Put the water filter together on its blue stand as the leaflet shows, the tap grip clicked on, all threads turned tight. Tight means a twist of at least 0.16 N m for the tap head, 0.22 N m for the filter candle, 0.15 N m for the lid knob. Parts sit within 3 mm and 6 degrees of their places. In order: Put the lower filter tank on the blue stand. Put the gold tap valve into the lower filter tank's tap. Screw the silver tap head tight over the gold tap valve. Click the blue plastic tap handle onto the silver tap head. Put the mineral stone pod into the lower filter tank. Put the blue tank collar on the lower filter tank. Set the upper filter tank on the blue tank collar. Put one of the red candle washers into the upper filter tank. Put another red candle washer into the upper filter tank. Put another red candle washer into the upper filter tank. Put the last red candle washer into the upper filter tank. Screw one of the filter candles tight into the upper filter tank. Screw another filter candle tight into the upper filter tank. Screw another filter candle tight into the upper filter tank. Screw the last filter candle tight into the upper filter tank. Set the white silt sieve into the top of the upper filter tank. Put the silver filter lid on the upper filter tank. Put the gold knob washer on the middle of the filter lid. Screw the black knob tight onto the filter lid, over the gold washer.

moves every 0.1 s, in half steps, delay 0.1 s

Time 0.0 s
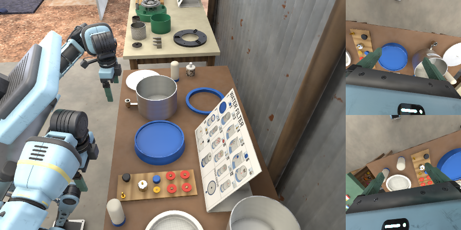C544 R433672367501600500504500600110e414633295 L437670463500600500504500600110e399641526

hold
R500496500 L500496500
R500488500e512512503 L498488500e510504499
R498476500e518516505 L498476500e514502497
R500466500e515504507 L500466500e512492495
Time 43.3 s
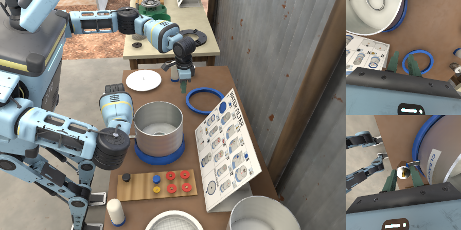C544 R444714448501600499600499508036e452651373 L509688486500600500490500600026e449626534

R498498500500616500500
R500498500500616500500
R500500500500616500500
R500498500500616500500
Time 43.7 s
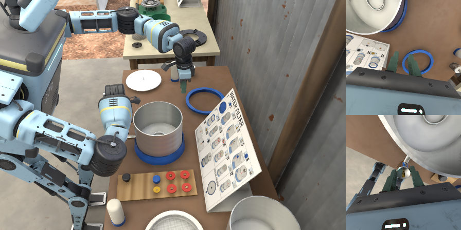C544 R444715448501600499562499422036e448658372 L509688486500600500490500600026e449626534

R500498500500616500500
R500498500500618500500
R500498502500616500500e478534506
R500498502500616500500
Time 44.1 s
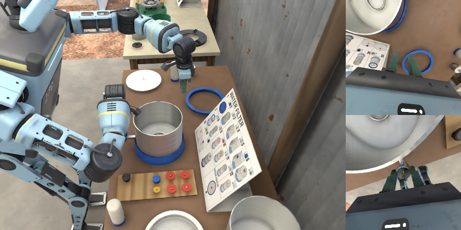C544 R444715448501600499479499402036e443667372 L509688486500600500490500600026e449626534

R500498502500616500500
R500498500500616500500
R500498500500608500500
R500498500500568500500
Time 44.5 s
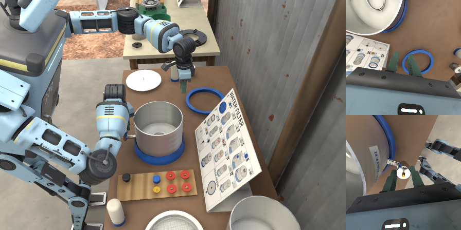C544 R444715448500600499412500453036e437676374 L509688486500600500490500600026e449626534

R500498500500524500500
hold
hold
hold
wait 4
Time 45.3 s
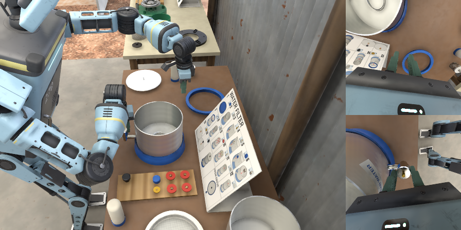C544 R443715448500600499402500482036e434679375 L509688486500600500490500600026e449626534

R500496500500500500510
hold
hold
hold
R500502500500474500500
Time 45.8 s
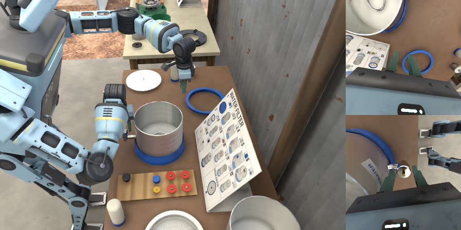C544 R444714448500600499402500482046e434679375 L509688486500600500490500600026e449626534

R500502500500426500500
R500500500500392500500
R500500500502382500500
R500500500502382500500
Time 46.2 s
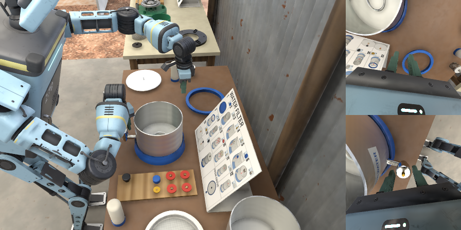C544 R444714448501600499421500439046e438674373 L509688486500600500490500600026e449626534

R500500500500382500500
R500500500500382500500
R500500500500382500500e528454498
R498500500500380500500
